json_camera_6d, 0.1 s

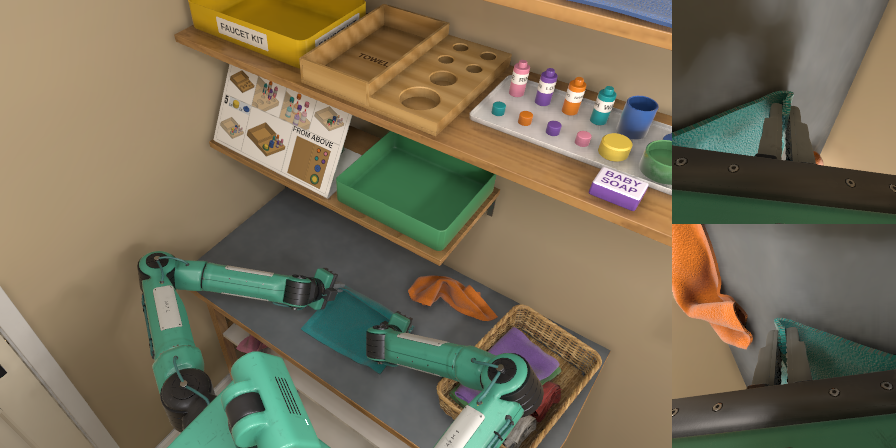R 197 292 1583, 42 -2 91, -36 92 18, 7. L 10 189 1689, 55 4 83, 36 -91 -20, 5. Base. Camera 1362, -4 -70 -71
{"right": {"position": [0.197, 0.292, 1.583], "rotation": [0.836, 0.399, -0.376, -0.355, 0.917, 0.183], "gripper": 0.007}, "left": {"position": [0.010, 0.189, 1.689], "rotation": [-0.755, -0.405, 0.516, 0.357, -0.913, -0.195], "gripper": 0.005}, "base": [0.000, 0.000, 0.000]}

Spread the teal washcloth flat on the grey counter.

{"right": {"position": [0.198, 0.291, 1.582], "rotation": [0.836, 0.403, -0.372, -0.357, 0.915, 0.189], "gripper": 0.022}, "left": {"position": [0.011, 0.187, 1.688], "rotation": [-0.755, -0.410, 0.512, 0.358, -0.912, -0.201], "gripper": 0.020}, "base": [0.000, 0.000, 0.000]}
